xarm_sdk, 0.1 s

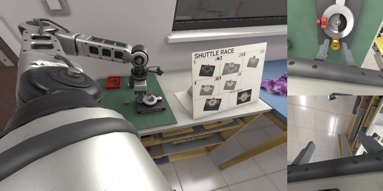R 318 -125 372, 0 0 -100, 0 100 0, 110. L 284 373 73, 0 0 -100, -54 -84 0, 30. Base. Head 55 45. Camera 87 67 447, 41 58 -70, 82 -57 0
right.set_servo_cartesian([317.7, -125.3, 372.0, 179.9, 0.0, 180.0])
right.set_gripper_position(850)
left.set_servo_cartesian([283.5, 372.9, 72.6, 179.8, 0.2, -32.6])
left.set_gripper_position(235)
base.move(0.0, 0.0, 0.0)
head.move(54.9, 44.6)

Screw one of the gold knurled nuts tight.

right.set_servo_cartesian([317.6, -125.3, 371.9, 179.9, 0.0, 180.0])
left.set_servo_cartesian([283.5, 372.9, 72.6, 180.2, 0.0, -4.6])
base.move(-0.2, 0.0, 0.0)
